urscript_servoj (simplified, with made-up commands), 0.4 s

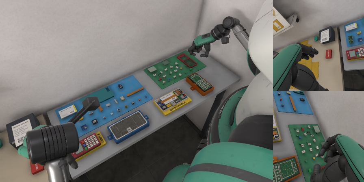R joints -17 27 47 106 62 -84 -46, 317 -507 149, 0 0 -100, 95 31 0, 11, tips 17 29 107, 17 66 108, 6 44 75, -10 40 66, -22 39 60. L joints 19 52 0 134 49 -99 34, 415 274 340, 0 0 -100, -100 0 0, 96, tips 15 12 123, 21 -106 124, 4 -106 125, -12 -107 122, -28 -104 102. Torso joints 342. Base. Camera 116 328 812, 39 -53 -75, -83 -56 -3
right: servoj([-0.2886, 0.4777, 0.8161, 1.8563, 1.0759, -1.4673, -0.8036])
right: rq_move(227)
right: set_thumb([0.017, 0.029, 0.107])
right: set_index([0.017, 0.066, 0.108])
right: set_middle([0.006, 0.044, 0.075])
right: set_ring([-0.010, 0.040, 0.066])
right: set_little([-0.022, 0.039, 0.060])
left: servoj([0.3343, 0.9124, -0.0011, 2.3380, 0.8497, -1.7223, 0.5898])
left: rq_move(0)
left: set_thumb([0.015, 0.012, 0.123])
left: set_index([0.021, -0.106, 0.124])
left: set_middle([0.004, -0.106, 0.125])
left: set_ring([-0.012, -0.107, 0.122])
left: set_little([-0.028, -0.104, 0.102])
set_torso([0.342])
set_base([0.000, 0.000, 0.0000])

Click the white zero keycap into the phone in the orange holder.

right: servoj([-0.0033, 0.6911, 0.4506, 1.3576, 1.2888, -1.5952, -1.4763])
right: rq_move(248)
right: set_thumb([0.018, 0.030, 0.106])
right: set_index([0.018, 0.063, 0.108])
right: set_middle([0.007, 0.044, 0.074])
right: set_ring([-0.010, 0.040, 0.067])
right: set_little([-0.021, 0.039, 0.060])
left: servoj([0.3365, 0.9125, -0.0012, 2.3371, 0.8508, -1.7234, 0.5894])
set_base([0.000, 0.000, 0.0002])
